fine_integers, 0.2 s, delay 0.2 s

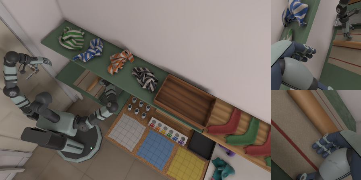R 497 -231 12, 2 0 -100, 36 93 1, 53, tips 12 6 104, 18 72 106, 3 72 105, -11 72 102. L 346 103 462, 6 5 -100, -66 76 0, 81, tips 13 10 103, 18 -89 104, 3 -90 105, -11 -90 102. Base. Camera -144 -602 1431, 42 3 -91, 19 -98 6
49713,-23069,1236,5793,30713,109,5309,1179,641,10439,1811,7242,10557,315,7178,10526,-1058,7247,10216,34644,10317,46229,-10727,28724,362,8060,1262,1031,10331,1773,-8901,10426,338,-8950,10525,-1054,-9013,10209,0,0,0

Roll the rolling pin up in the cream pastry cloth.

49748,-23040,1279,5806,30746,110,5172,1258,813,10440,1810,7224,10557,318,7071,10526,-1056,7156,10216,34743,10284,46193,-10733,28734,353,8060,1262,1031,10331,1773,-8901,10426,338,-8951,10525,-1054,-9013,10209,-6,-23,2
